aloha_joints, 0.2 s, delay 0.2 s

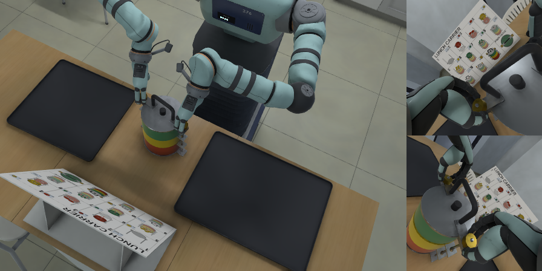R joints 112 75 -86 119 -127 72 -139, 548 -150 183, 0 -1 -100, 96 29 -1, 25, tips 11 22 104, 21 60 106, 5 60 105. L joints 96 36 -56 97 92 -119 114, 587 9 183, -1 0 -100, -100 0 1, 26, tips 15 -21 104, 20 -60 105, 4 -59 105. Torso joints 136. Base. Camera 1118 222 1125, -48 -13 -87, -40 91 8
[1.681, 0.623, -0.976, 1.696, 1.604, -2.083, 1.981, 0.32, 0.015, -0.021, 0.104, 0.020, -0.060, 0.105, 0.004, -0.059, 0.105, 1.962, 1.302, -1.492, 2.081, -2.218, 1.257, -2.429, 0.32, 0.011, 0.022, 0.104, 0.021, 0.060, 0.106, 0.005, 0.060, 0.105, 0.136, 0.000, 0.000, 0.000]

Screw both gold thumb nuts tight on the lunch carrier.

[1.815, 0.570, -1.129, 1.604, 1.799, -2.306, 2.504, 0.09, 0.013, -0.025, 0.104, 0.020, -0.055, 0.105, 0.005, -0.054, 0.105, 1.909, 1.344, -1.454, 2.030, -1.995, 1.073, -2.766, 0.10, 0.013, 0.026, 0.104, 0.020, 0.057, 0.105, 0.005, 0.056, 0.105, 0.136, 0.000, 0.000, 0.000]
